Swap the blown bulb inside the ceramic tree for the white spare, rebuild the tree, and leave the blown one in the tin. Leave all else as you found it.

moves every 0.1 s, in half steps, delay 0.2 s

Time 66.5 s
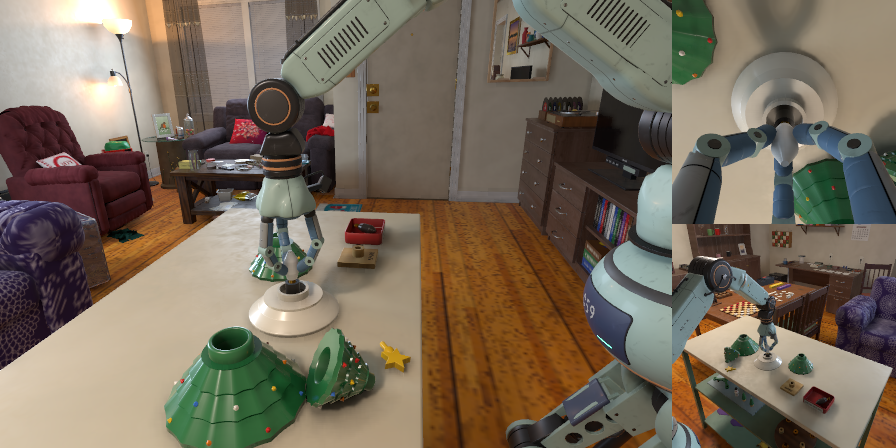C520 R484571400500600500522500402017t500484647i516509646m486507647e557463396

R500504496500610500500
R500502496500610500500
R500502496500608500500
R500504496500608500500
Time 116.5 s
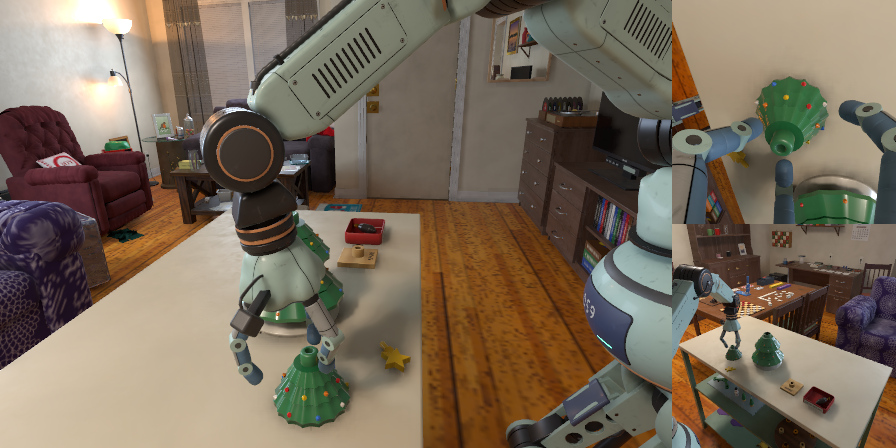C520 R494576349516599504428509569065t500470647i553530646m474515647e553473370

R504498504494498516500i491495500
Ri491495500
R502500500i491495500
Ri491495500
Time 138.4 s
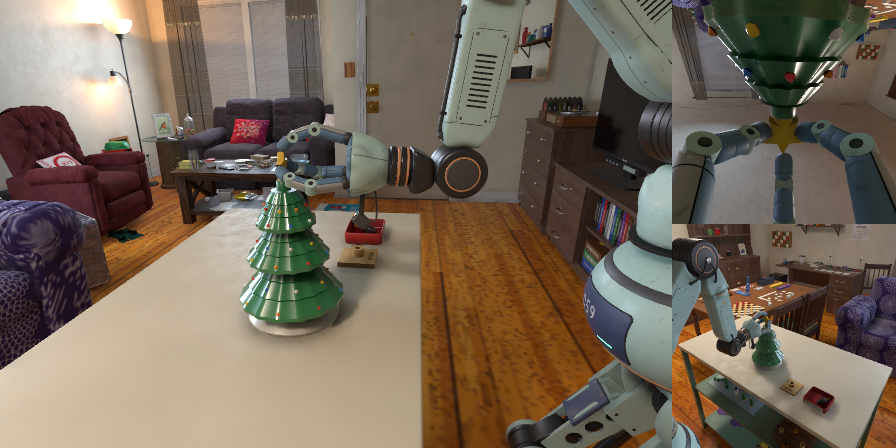C520 R486529400400493507497453412030t500476646i519511647m480511647e570450396

Rt500495500i506504500
hold
hold
hold
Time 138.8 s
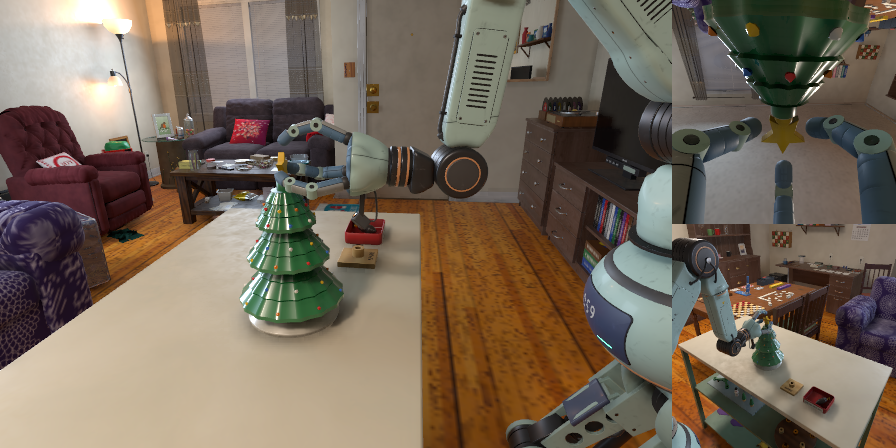C520 R486529400400493507497453412048t500468646i528516647m472516646e570450396

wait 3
R502500500
R512498500
R530494497
R536484497500500494500
R532472497498500484500
R528460499497500476500
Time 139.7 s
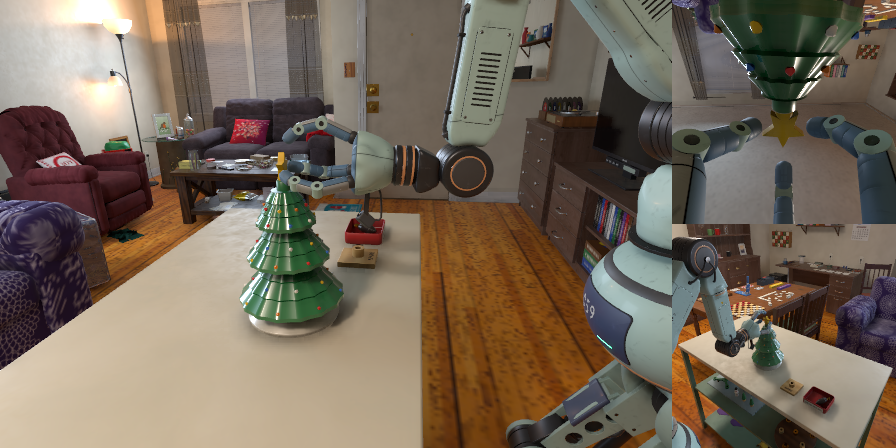C520 R489529400400493507497453412048t500468646i528516647m472516646e571448395

R528450499497498468500
R528444499497498464500
R530442497499500464500
R530446497499500464500
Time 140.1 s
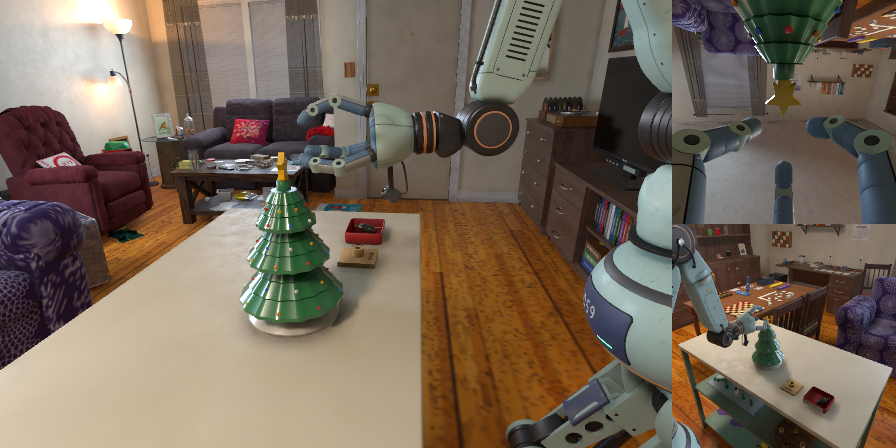C520 R495521399401510506490452413048t500468646i528516647m472516646e592435394

R526444499497500462500
R524452499497500466500
R518466499499500476500
R510482500500500486500
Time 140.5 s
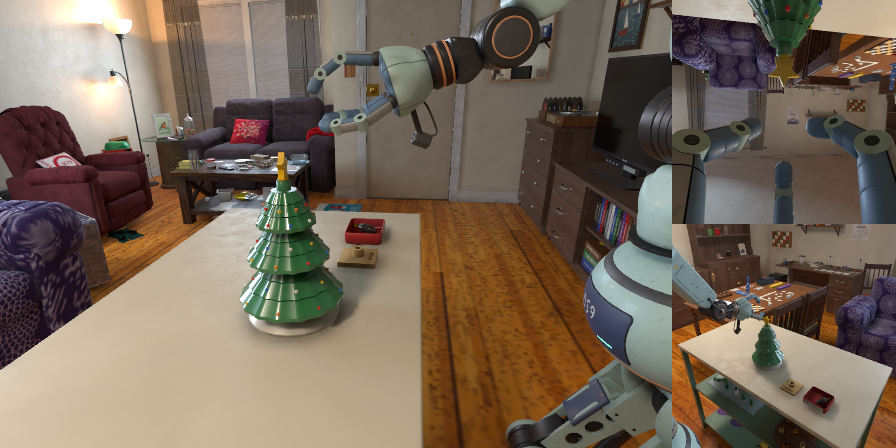C520 R502507399408539505476455414048t500468646i528516647m472516646e627426392

R502492500
R500500500500500498500
hold
hold
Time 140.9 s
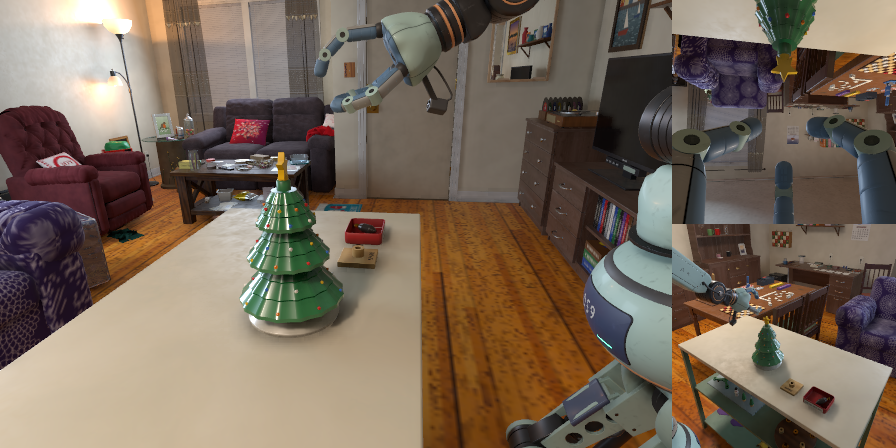C520 R505504399412547505473457414048t500468646i528516647m472516646e632426392

hold
hold
hold
hold
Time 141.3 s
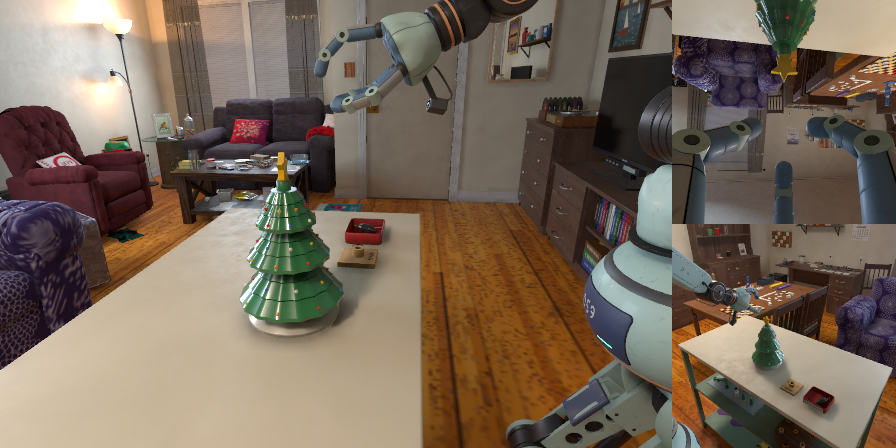C520 R505504399412547505472457414048t500468646i528516647m472516646e632426392

hold
hold
hold
hold
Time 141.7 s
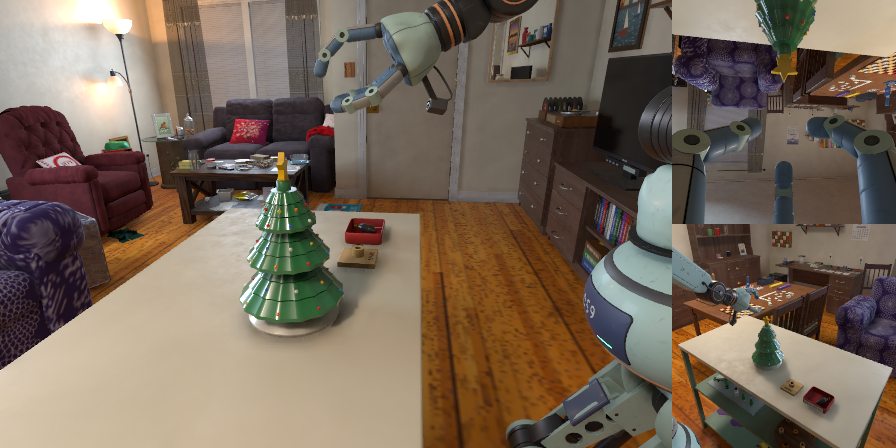C520 R505504399412547505472457414048t500468646i528516647m472516646e631426392

done
